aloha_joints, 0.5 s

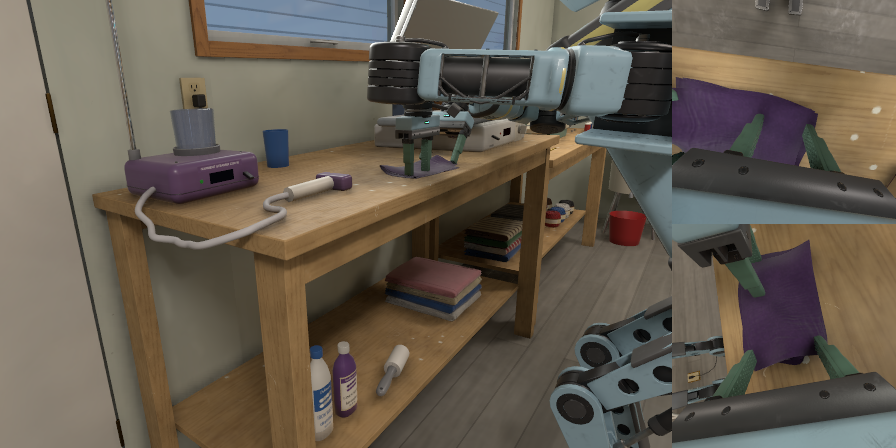R joints 102 33 -63 102 -90 78 -24, 524 -49 883, 3 55 -83, 100 -5 0, 81. L joints 128 26 -92 99 -85 90 -114, 509 88 877, 0 0 -100, 11 99 0, 55. Torso joints 323. Camera -20 1035 1064, 61 -74 -28, -78 -63 -4
[2.234, 0.458, -1.601, 1.726, -1.490, 1.567, -1.984, 0.50, 1.788, 0.578, -1.097, 1.781, -1.578, 1.353, -0.417, 0.74, 0.323]

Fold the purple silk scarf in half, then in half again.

[2.233, 0.458, -1.603, 1.726, -1.491, 1.566, -1.984, 0.50, 1.778, 0.579, -1.102, 1.780, -1.585, 1.345, -0.422, 0.74, 0.322]
